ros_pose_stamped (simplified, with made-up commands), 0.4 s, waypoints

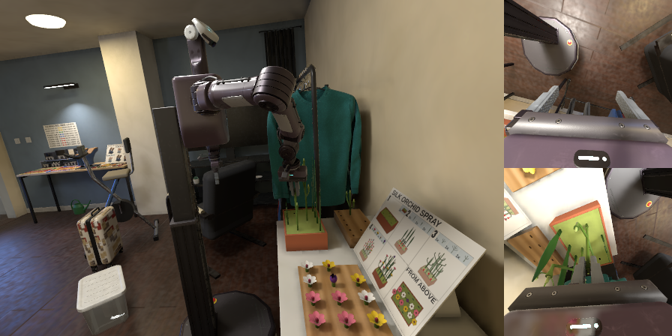R 381 -153 250, 15 27 -95, -89 46 -1, 9. L 46 364 210, 0 0 -100, 0 100 0, 110. Base. Camera 101 -1103 614, 11 97 -24, 99 -14 -10
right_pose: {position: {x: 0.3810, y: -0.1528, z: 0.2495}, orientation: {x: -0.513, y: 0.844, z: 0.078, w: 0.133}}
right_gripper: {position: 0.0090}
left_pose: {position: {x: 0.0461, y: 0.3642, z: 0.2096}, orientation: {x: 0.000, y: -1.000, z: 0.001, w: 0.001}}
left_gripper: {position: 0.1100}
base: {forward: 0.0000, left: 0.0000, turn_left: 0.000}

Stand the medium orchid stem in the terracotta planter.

right_pose: {position: {x: 0.3807, y: -0.1527, z: 0.2491}, orientation: {x: -0.513, y: 0.844, z: 0.077, w: 0.133}}
right_gripper: {position: 0.0301}
left_pose: {position: {x: 0.0464, y: 0.3642, z: 0.2096}, orientation: {x: 0.000, y: -1.000, z: 0.001, w: 0.001}}
base: {forward: 0.0000, left: 0.0001, turn_left: 0.000}
